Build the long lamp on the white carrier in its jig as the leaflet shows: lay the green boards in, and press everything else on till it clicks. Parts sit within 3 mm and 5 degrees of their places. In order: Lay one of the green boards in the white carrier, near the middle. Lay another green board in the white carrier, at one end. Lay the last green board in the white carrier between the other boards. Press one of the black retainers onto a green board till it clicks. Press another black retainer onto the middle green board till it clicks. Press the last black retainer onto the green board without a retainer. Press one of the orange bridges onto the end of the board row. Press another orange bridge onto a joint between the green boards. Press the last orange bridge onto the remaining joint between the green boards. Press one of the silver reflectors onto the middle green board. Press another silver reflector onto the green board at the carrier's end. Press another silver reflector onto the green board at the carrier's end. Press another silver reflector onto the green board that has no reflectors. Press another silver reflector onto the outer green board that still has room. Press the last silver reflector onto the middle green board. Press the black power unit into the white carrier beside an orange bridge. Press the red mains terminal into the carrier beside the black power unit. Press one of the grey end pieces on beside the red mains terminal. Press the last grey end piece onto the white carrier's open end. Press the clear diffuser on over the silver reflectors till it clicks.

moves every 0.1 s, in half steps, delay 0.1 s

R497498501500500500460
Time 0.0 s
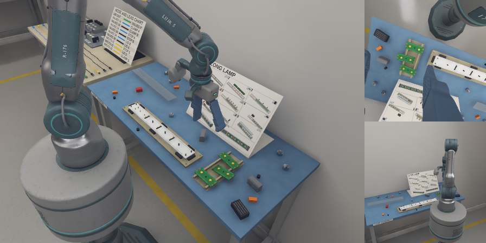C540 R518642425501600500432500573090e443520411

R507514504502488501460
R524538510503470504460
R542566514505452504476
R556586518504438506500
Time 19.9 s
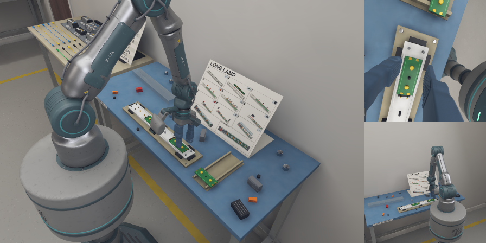C540 R502697447493598481424482438045e477545444

R547492416505500504500
R550496411505500504500
R553500410505500503500
R552504412505502503500
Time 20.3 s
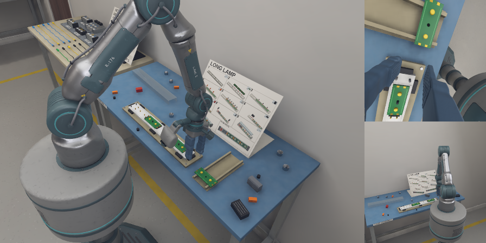C540 R513696429489598485424482437045e484545430

R550510415505502504500
R536522435503500504500
R522528460
R508520484
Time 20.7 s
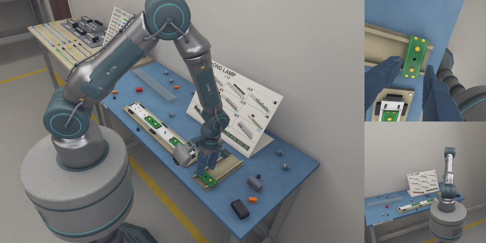C540 R522700413486598489424482437045e492549416

hold
hold
R498496499500500500500
hold
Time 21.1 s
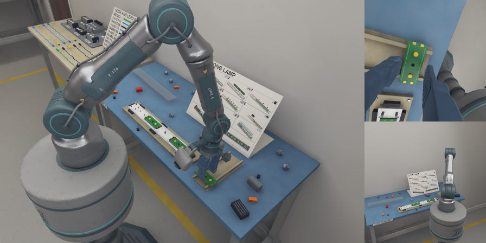C540 R523702412487598489424482437045e494551415

hold
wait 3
R496498503
hold
hold
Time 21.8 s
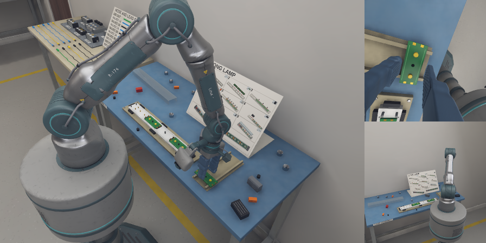C540 R523702412486598489424482437045e494551415

hold
R497516501
R497534501
R499530502
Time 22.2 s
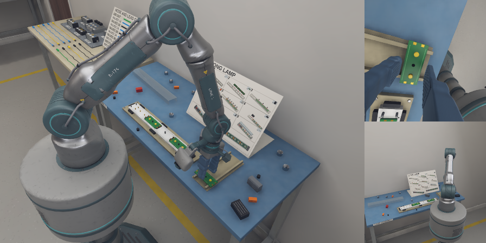C540 R523704412486598489424482437045e495552415

R501512503501500498500
hold
R497498501
hold
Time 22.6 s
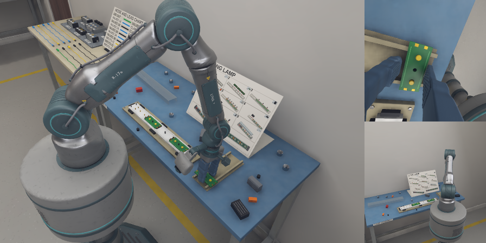C540 R524708412487598489424483437045e498556416

R498498499500500500460
R498498499500500500460
R497498501500500500460
R497498501500500500490
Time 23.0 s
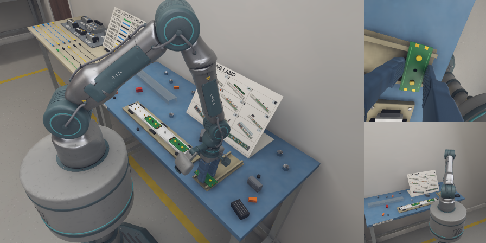C540 R524708412487598489424483437039e498556416

R497498501500500500490
R498498499500500500490
hold
hold
R496498500
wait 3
R497482501
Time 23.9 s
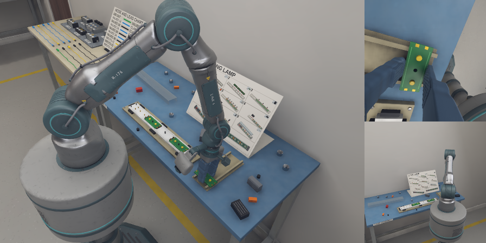C540 R523708412486598489424482437039e498556416

R496466505
R483462521
R468466542
R451470569
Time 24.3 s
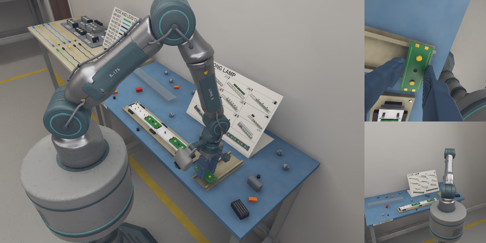C540 R522703414487598489424483437039e494552417

R437474587500500500500
R431480595
R430486597
R430490597
